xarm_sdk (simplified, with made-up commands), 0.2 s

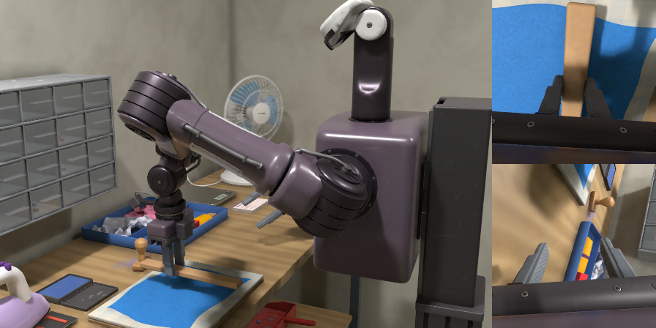R 391 -252 926, 65 57 -50, 38 33 87, 66. L 457 47 888, -1 -5 -100, -9 -99 5, 27. Base. Camera -146 1047 1405, 38 -89 -24, -92 -39 -1
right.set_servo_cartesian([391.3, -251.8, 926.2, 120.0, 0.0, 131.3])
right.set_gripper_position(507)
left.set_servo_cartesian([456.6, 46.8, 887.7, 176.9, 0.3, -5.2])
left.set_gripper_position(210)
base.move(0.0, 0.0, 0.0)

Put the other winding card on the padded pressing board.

right.set_servo_cartesian([391.4, -251.8, 926.1, 120.0, -0.1, 131.3])
left.set_servo_cartesian([455.8, 47.4, 881.7, 177.0, 0.3, -5.2])
left.set_gripper_position(164)
base.move(0.0, -0.2, 0.0)
